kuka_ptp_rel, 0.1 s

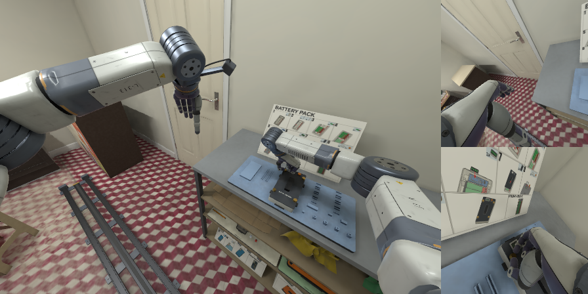R joints 75 51 -82 79 55 -111 134, 565 -445 43, 2 0 -100, -33 -95 0, 2, tips 16 33 106, 19 57 107, 6 44 65, -10 42 58, -21 41 53. L joints 112 11 -83 82 -106 91 -110, 589 -38 341, 0 0 -100, -100 0 0, 96, tips 15 12 123, 21 -106 124, 4 -106 125, -13 -107 122, -28 -104 102. Torso joints 680. Base. Camera 135 -18 558, 79 -18 -58, -23 -97 0

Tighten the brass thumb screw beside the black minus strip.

R: PTP_REL {A1 -0.03, A2 0.11, A3 0.08, A4 0.46, A5 -0.12, A6 -0.11, A7 0.71}
R: GRIP(0.0)
L: PTP_REL {A1 -0.01, A2 0.06, A3 0.01, A4 0.10, A5 -0.01, A6 0.00, A7 0.05}
